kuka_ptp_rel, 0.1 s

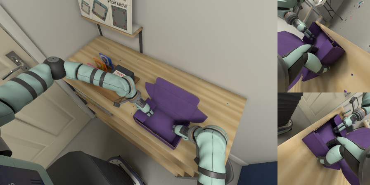R joints 40 29 -23 88 95 -102 -34, 505 -140 29, 22 -10 -97, -10 99 -13, 21, tips 13 26 103, 17 60 105, 3 59 104. L joints 65 46 -74 95 93 -49 -11, 478 60 20, 12 5 -99, -17 99 3, 24, tips 11 -23 103, 18 -61 103, 3 -59 103. Torso joints 290. Base. Camera 281 -133 646, 36 40 -84, 68 -73 -6

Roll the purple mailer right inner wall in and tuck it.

R: PTP_REL {A1 -0.40, A2 0.00, A3 0.86, A4 -0.65, A5 1.59, A6 0.48, A7 -1.17}
R: GRIP(4.7)
L: GRIP(9.1)
